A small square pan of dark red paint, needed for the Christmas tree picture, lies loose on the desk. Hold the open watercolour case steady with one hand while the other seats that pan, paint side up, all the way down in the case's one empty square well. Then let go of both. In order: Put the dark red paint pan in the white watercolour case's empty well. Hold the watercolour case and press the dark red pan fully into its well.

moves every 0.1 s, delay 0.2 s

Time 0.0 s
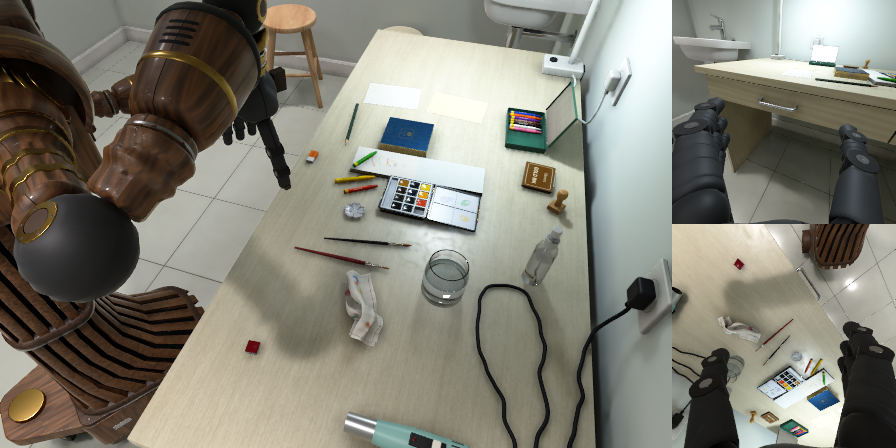C548 R466616392500600500442500582126t500425645i523574647m500574647r477574647e439579314 L434690571600508504504501400126t500576645i523426647m500426647r477426647e311674514

hold
Ri500503499r500503499
Ri500511495r500511495
Ri500517491r500517491
Ri500520489r500520489
Ri500514491r500514491
Ri500513490r500513490
Ri500506495r500506495
Ri500509492r500509492
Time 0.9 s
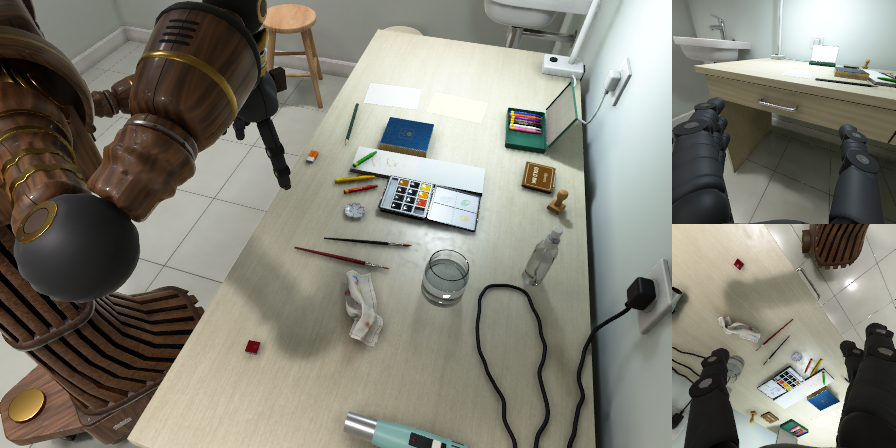C548 R466616392500600500442500582126t500425645i523595636m500574647r477595636e439579314 L434690571600508504504501400126t500576645i523426647m500426647r477426647e311674514

hold
R500498500i500504496r500504496e500499500 L500498500
R500494500i500503497r500503497e500495500 L500494500e500495500
R500489500i500503497r500503497e500489500 L500489500e500490500
R499484500i500503498r500503498e500484500 L499484500e500484500
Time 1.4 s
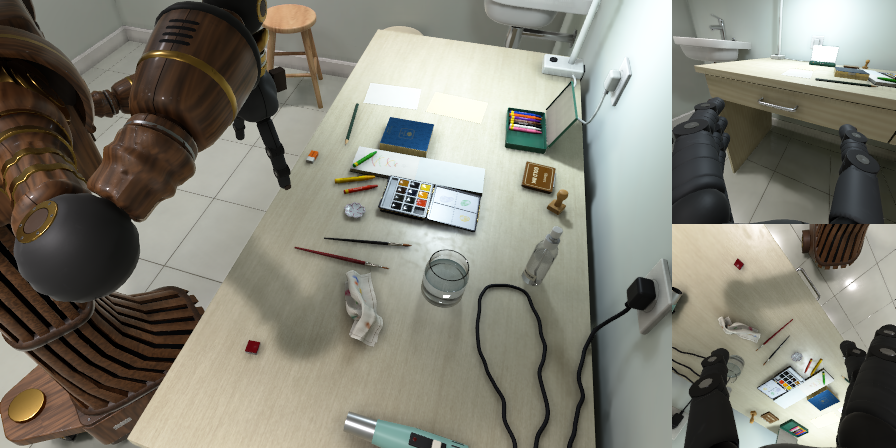C548 R466615392500600500442500582126t500424645i523600631m500574647r477600631e439578314 L434690571600508504504501400126t500576645i523426647m500426647r477426647e311673514

R499480500e499476500 L499480500e500480500
R500476500i500503497r500503497e493459499 L500476500e499479500
R500474500i500501499r500501499e491454499 L500474500e499479501
R499475500i500501499r500501499e495464500 L499475500e499479500
R500478500e499476500 L499478500e500479500
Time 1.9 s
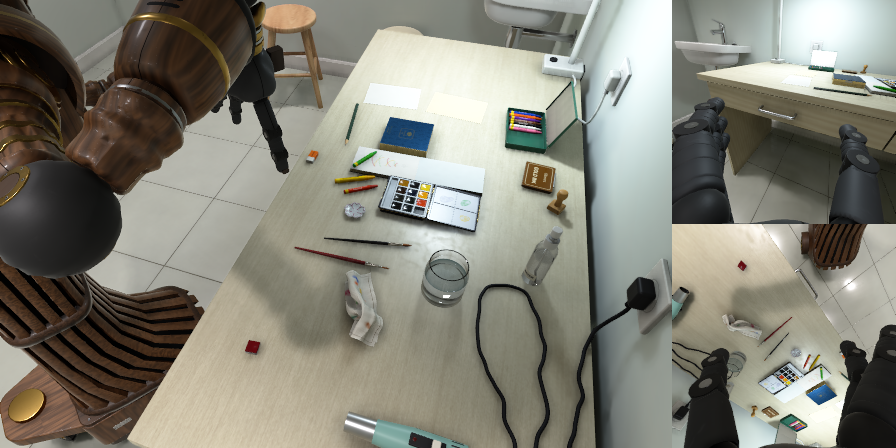C548 R466606392500600500442500582126t500424645i523602630m500574647r477602630e437566313 L434681571600508504504501400126t500576645i523426647m500426647r477426647e311665514

R501480500e500480500 L500480499e500480500
R501480500e499478500 L501480499e500480500
R500480500e500481500 L501480500e501480500
R499479500e500480500 L500479500e500480500
R499480500e500481500 L499480500e500480500
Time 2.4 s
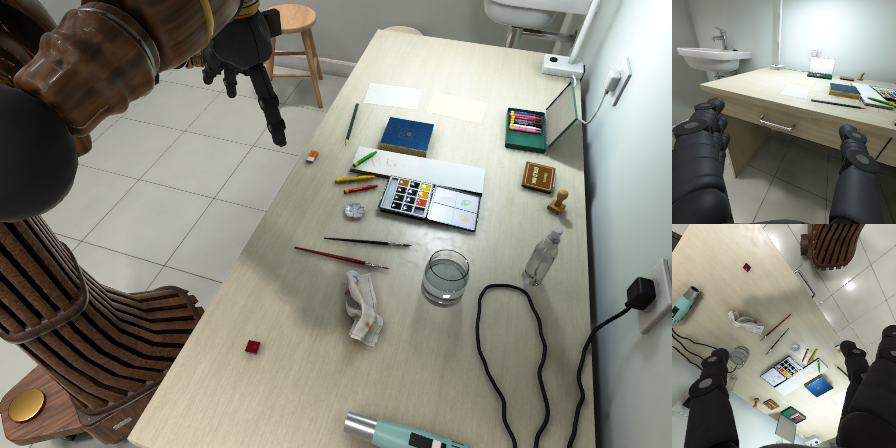C548 R466594392500600500442500582126t500424645i523603629m500574647r477603629e436551313 L434668571600508504503501400126t500576645i523426647m500426647r477426647e310653515

R500481500e502485500 L499481500e500480500
R500481500e502484500 L500481500e500479500
R500480500e500480500 L500480500e501479500
R500478500e498475500 L500478500e500479500
R499478500e499478500 L500478500e500479500
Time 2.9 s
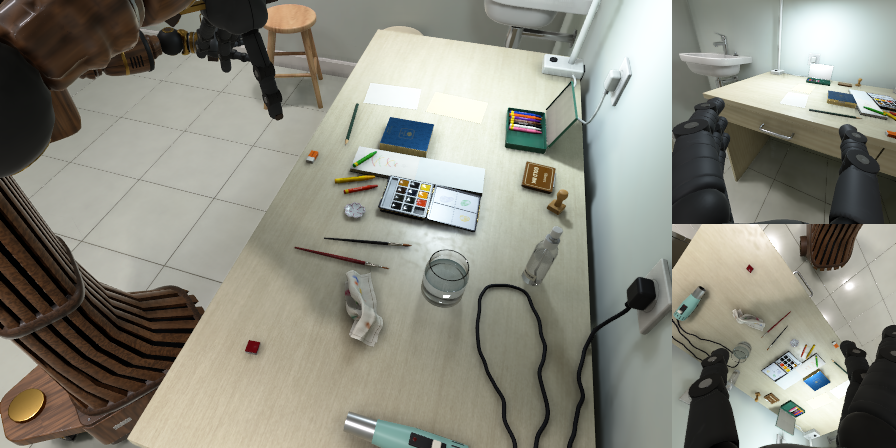C548 R466583392500600500442500582126t500424645i523603629m500574647r477603629e436541313 L434658571600508504504501400126t500576645i523426647m500426647r477426647e310642515

R499479500e500480500 L499479500e500480500
R500480500e500481500 L500480500e500480500
R500480500e501481500 L500480500e500480500
R500480500e501481500 L500480500e500479500
R500481500e504489500 L500481500e501479499
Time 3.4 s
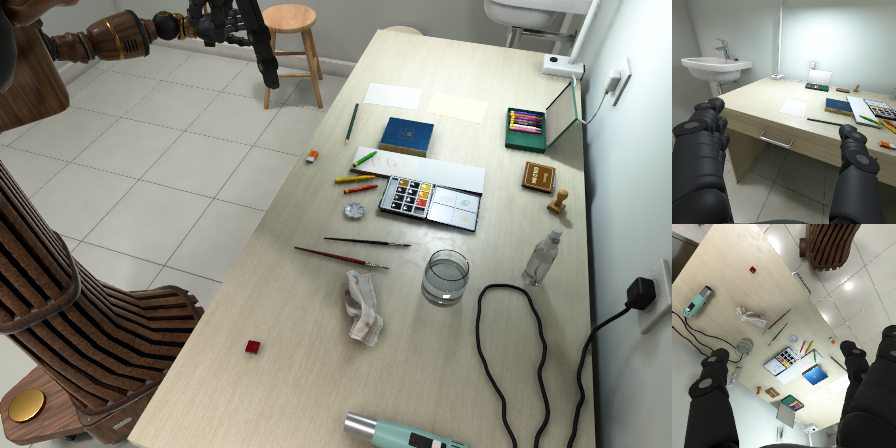C548 R466571392500600500442500582126t500424645i523603629m500574647r477603629e436527313 L434645571600508504504501400126t500576645i523426647m500426647r477426647e310629515

R499485500e511510502 L500485499e502480499
R500491500e508511502 L500491499e501487499
L500496500
hold
hold
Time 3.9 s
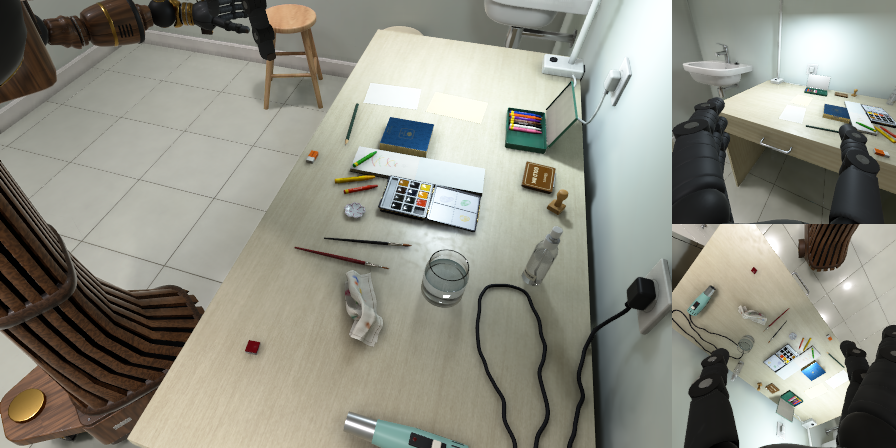C548 R466563392500600500442500582126t500424645i523603629m500574647r477603629e439526314 L434638571600508504503501400126t500576645i523426647m500426647r477426647e311620514

L499499500
hold
R500500500t500504500m500496500
R503508503501500500500t500512500m500488500
R505515506502501500500e504504503
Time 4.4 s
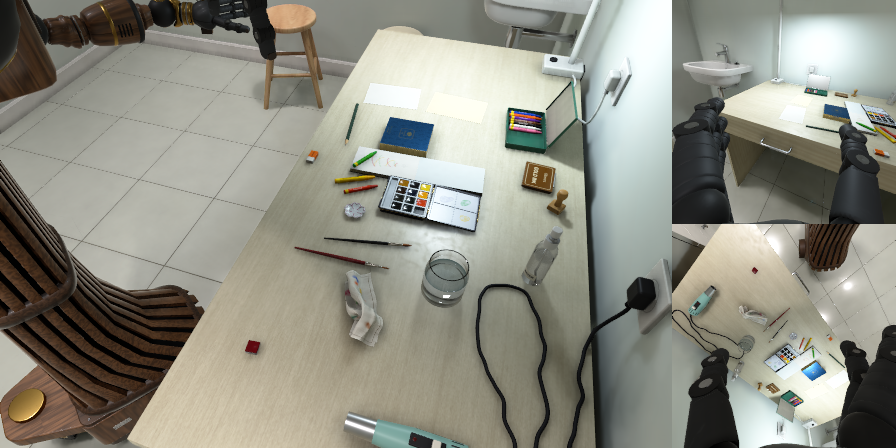C548 R466563392500600500442500582126t500425645i523603629m500574647r477603629e438524313 L434638571600508504503501400126t500576645i523426647m500426647r477426647e311621514

R506521507502501501500t500510499m500489499e506516502
R508524507502502500500t500508499m500490499e511536505
R510526509503502500500t500507500m500489500e508529504 L501500500
R510527509503502500500t500506500m500488500e503513502 L501500500
R508526509503502500500t500506500m500487498e499502499
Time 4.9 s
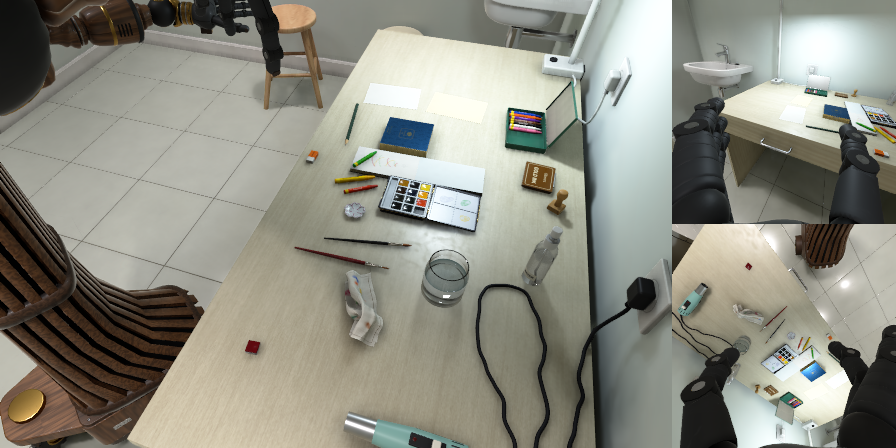C548 R469574396499600504444497583100t500439645i523603629m500556646r477603629e442536315 L434637571600508504504501400126t500576645i523426647m500426647r477426647e311621514

R506525509504502500500t500507500m500488494e502520503
R507529509504502499500t500508500m500487488e503535504
R511540511505502499500t500509500m500488486
R514548512507503499500t500509498m500489490
R513551511507503499500t500510494m500490494 L501500500
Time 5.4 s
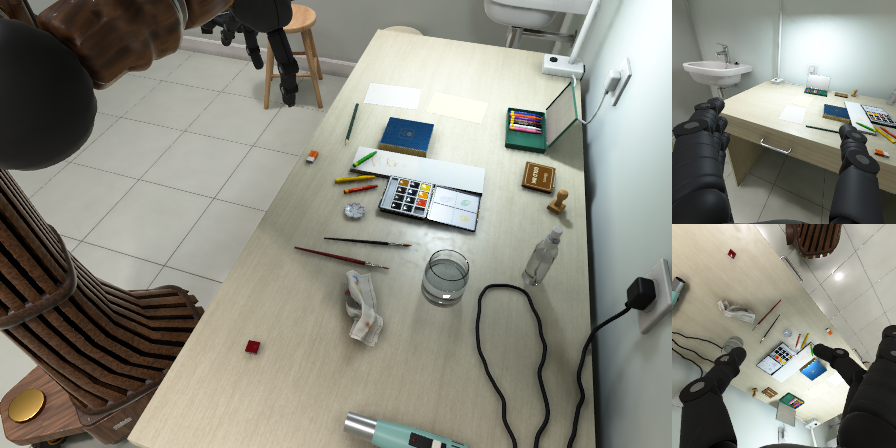C548 R474590401500599510447491585071t500448645i523603629m500537639r477603629e443550317 L434637571600508504503501400126t500576645i523426647m500426647r477426647e311621514

R510551508507503499500t500510491m500497498
R508551505508503499500t500510488m500496499
R507551502508504499500t500512488m500498500
R505552499509504499500t500510491
R504553495509504499500t500508495
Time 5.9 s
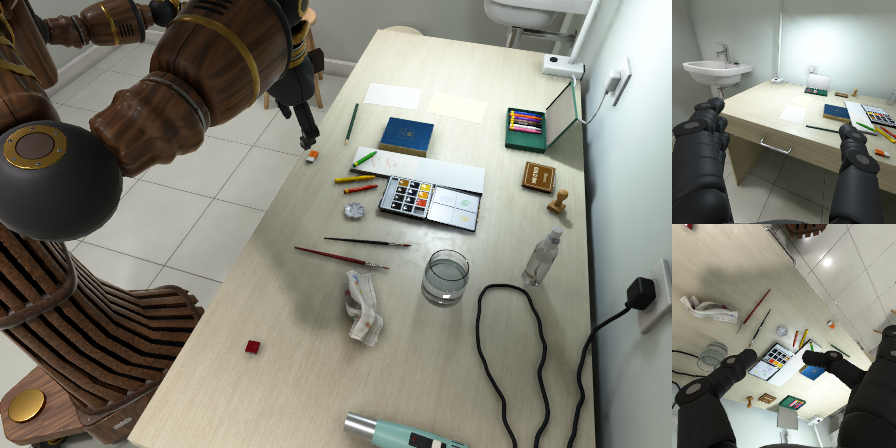C548 R480615405501597522452481585048t500461638i523603629m500527630r477603629e438563317 L434638571600508504504501400126t500576645i523426647m500426647r477426647e311621514

R502553490509504499500t500497504i500499501m500497499r500499501
R499551486510505498500t500501503i500496504m500488495r500496504
R496549482511505498500t500503500i500500501m500500501r500500501
R493547477512506497500m500503501
R490543473513507496500
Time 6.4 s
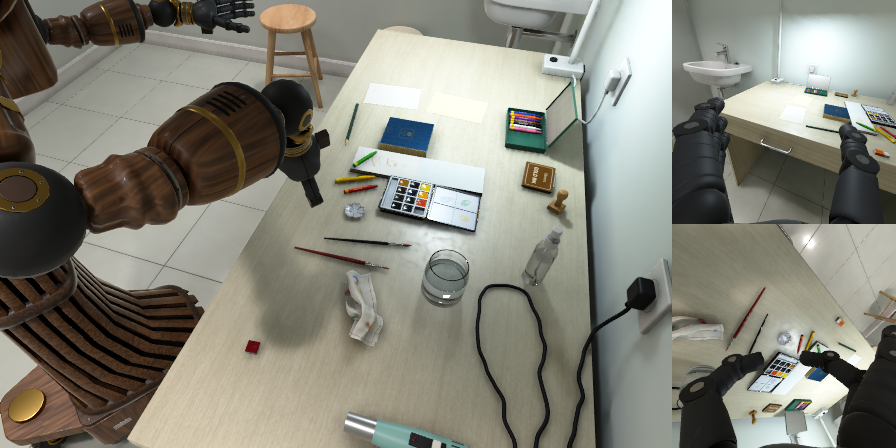C548 R481647401505591541459465584033t500469632i523601630m500519628r477601630e427570312 L434637571600508504503501400126t500576645i523426647m500426647r477426647e311621514

R487536471512507495500i500501499r500501499
R485527474510508494500
R482519478509508493500i500502498r500502498
R481514481506508494500
R480510483504508495500
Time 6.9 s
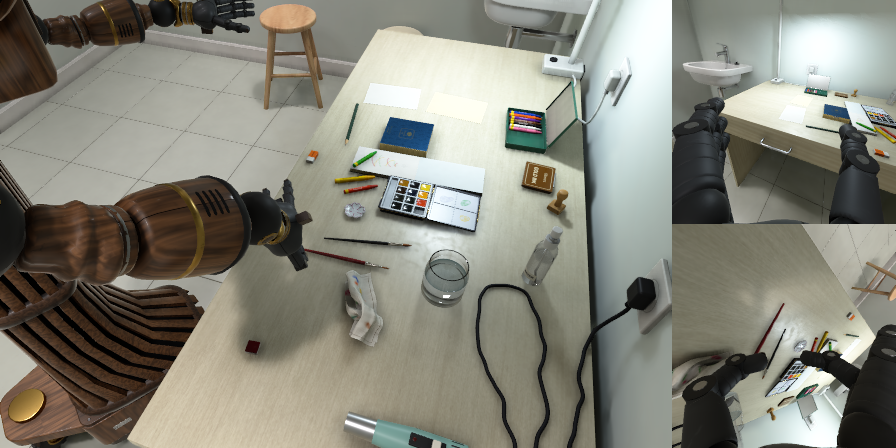C548 R475667387519580558466450580033t500474629i523601631m500525630r477601631e419564306 L434637571600508504503501400126t500576645i523426647m500426647r477426647e311621514

R479507487503508496500
R484504490501507497500
R490501494500506499500
R492501494498505500500
R492503494497504501500e497497498 Le500499500
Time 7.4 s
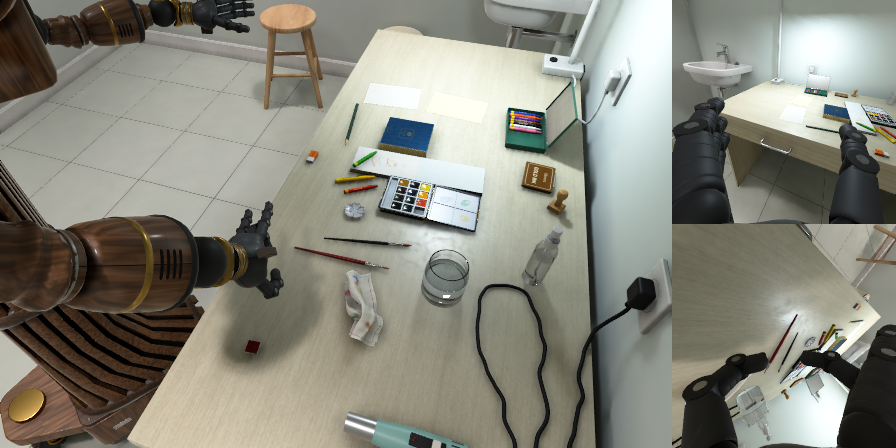C548 R466671380533574558474448582033t500474629i523601631m500525630r477601631e414561303 L434637571600508504504501400126t500576645i523426647m500426647r477426647e311621514

R492503496498504501500e487504497
R491504495498505500500
R489505491496507501500
R489504489493508503500
R492505489490509505500
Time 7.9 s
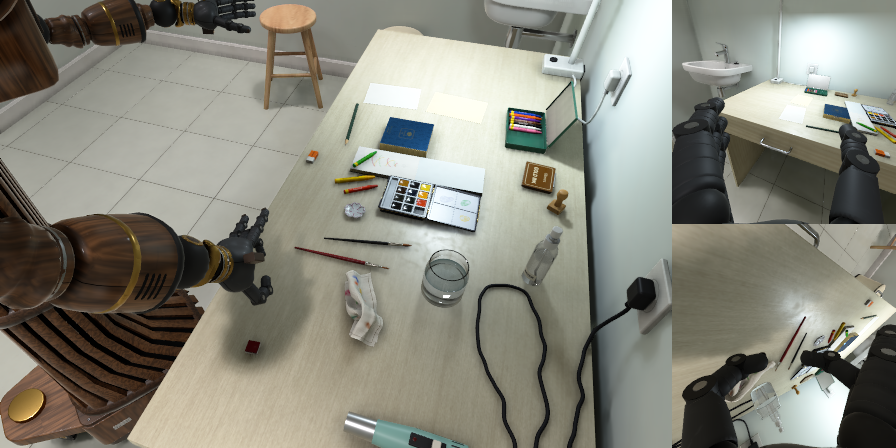C548 R462673376538577551482452586033t500474629i523601631m500525630r477601631e412560302 L434638571600508503503501400126t500576645i523426647m500426647r477426647e311621514

R496506488488509507500
R498506485487509509500
R499505483487508510500
R499505480487508511500
R501505477487507512500
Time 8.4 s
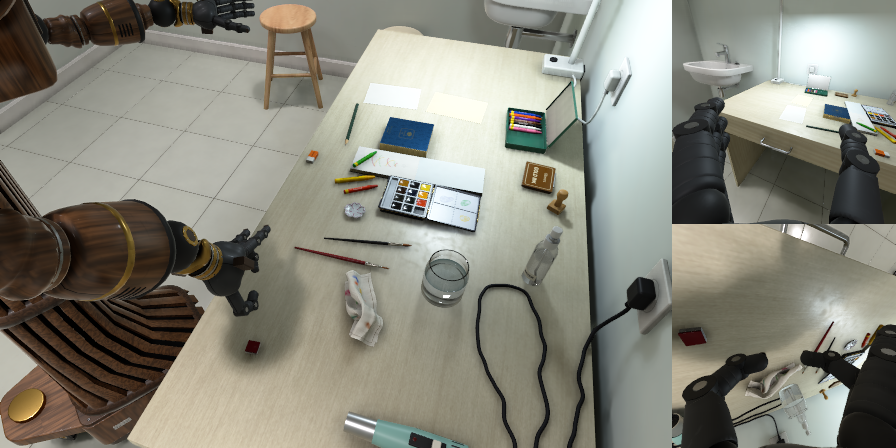C548 R459676368535590528502470595033t500474629i523601631m500525630r477601631e416558303 L434638571600508504504501400126t500576645i523426647m500426647r477426647e311621514

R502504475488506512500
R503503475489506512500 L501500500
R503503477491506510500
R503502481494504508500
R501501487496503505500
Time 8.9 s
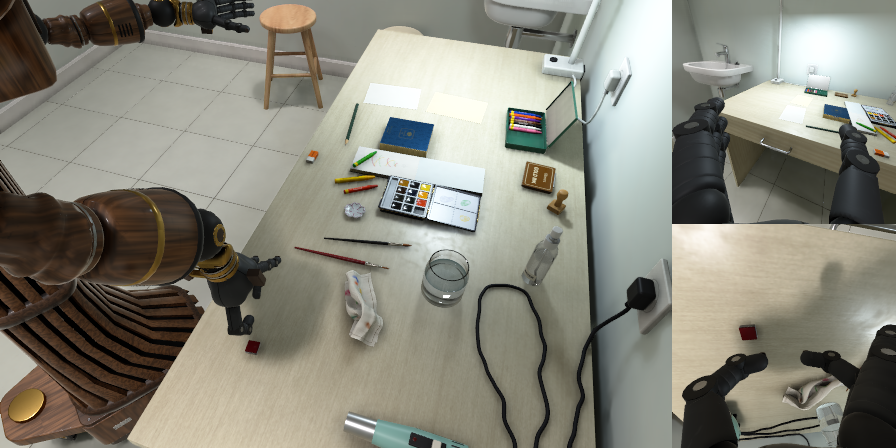C548 R459679356518598505516492598033t500474629i523601631m500525630r477601631e421557305 L434637571600508504504501400126t500576645i523426647m500426647r477426647e311621514

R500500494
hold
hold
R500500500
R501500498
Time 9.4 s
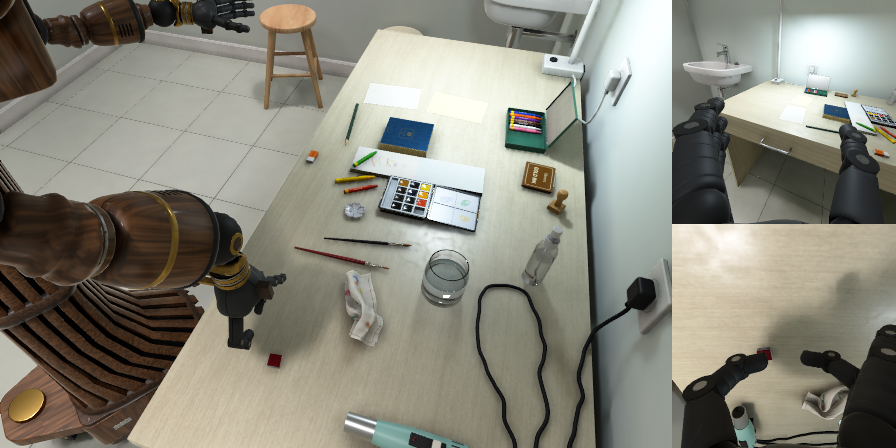C548 R460680350510599498521500598033t500474629i523601631m500525630r477601631e422557305 L434637571600508504504501400126t500576645i523426647m500426647r477426647e311621514

R506501493501499502500
R511503486501499503500
R517505479501499505500
R520506474501499506500
R517506477501499505500
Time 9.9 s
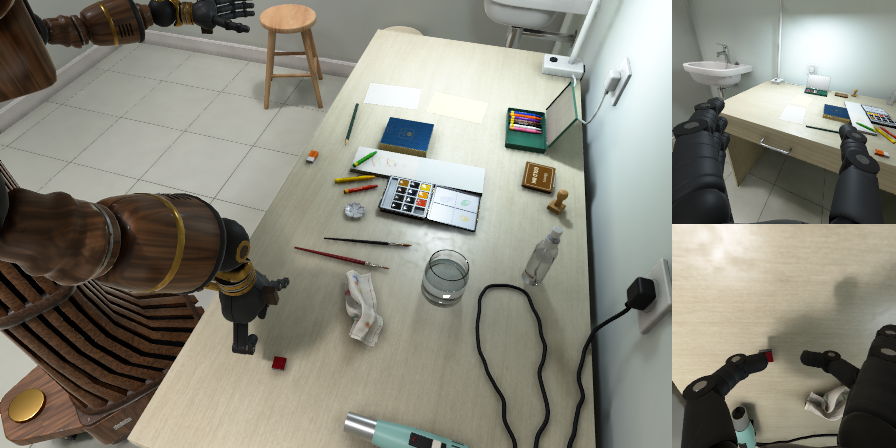C548 R462680347508600498521500598033t500474629i523601631m500525630r477601631e424556306 L434637571600508504504501400126t500576645i523426647m500426647r477426647e311621514

R511504484501499503500
R505501492
hold
L499499500
R499500500
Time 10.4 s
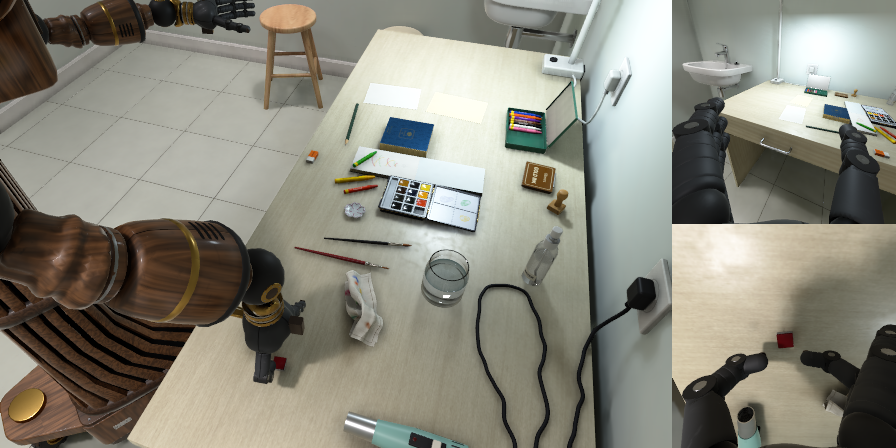C548 R470683338500600500519500598033t500474629i523601631m500525630r477601631e422560306 L434637571600508504504501400126t500576645i523426647m500426647r477426647e311621514

R500500499500500501500 L501500499
hold
hold
R500505501500498499500
R500511502500497499500
